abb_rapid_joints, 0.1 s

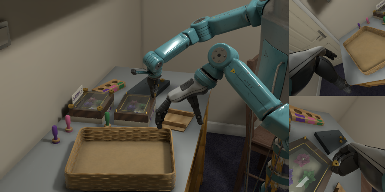R joints 65 40 -84 70 49 -98 139, 491 -399 859, 0 1 -100, -24 -97 -1, 16, tips 14 32 124, 23 62 125, 6 65 125. L joints 44 43 -32 123 37 -98 45, 478 233 1056, 0 0 -100, -100 0 0, 96, tips 15 12 123, 21 -106 124, 4 -106 125. Torso joints 376. Base. Camera 646 1108 1547, -7 -91 -42, -100 8 -1
T_ROB_R: MoveAbsJ [65.4,39.8,-84.3,70.3,48.5,-97.9,138.9], vmax, fine, tool0;
T_ROB_R: g_MoveTo 16.3;
T_ROB_R: Set_thumb [13.5,32.2,123.8];
T_ROB_R: Set_index [23.4,62.5,124.8];
T_ROB_R: Set_middle [5.8,64.5,125.0];
T_ROB_L: MoveAbsJ [44.4,42.6,-32.5,123.2,37.1,-97.8,45.0], vmax, fine, tool0;
T_ROB_L: g_MoveTo 96.0;
T_ROB_L: Set_thumb [15.2,12.0,123.1];
T_ROB_L: Set_index [21.2,-105.7,124.2];
T_ROB_L: Set_middle [4.1,-106.2,125.3];
Set_torso [376.0];
Set_base [0.0,0.0,0.0];

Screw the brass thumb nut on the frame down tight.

T_ROB_R: MoveAbsJ [65.4,30.6,-77.4,49.8,54.1,-104.4,149.7], vmax, fine, tool0;
T_ROB_R: g_MoveTo 1.6;
T_ROB_R: Set_thumb [17.4,53.4,116.1];
T_ROB_R: Set_index [21.8,53.6,122.0];
T_ROB_R: Set_middle [5.5,52.8,120.4];
T_ROB_L: MoveAbsJ [44.3,42.7,-32.3,123.3,37.2,-97.7,45.0], vmax, fine, tool0;
Set_base [0.0,0.1,0.0];
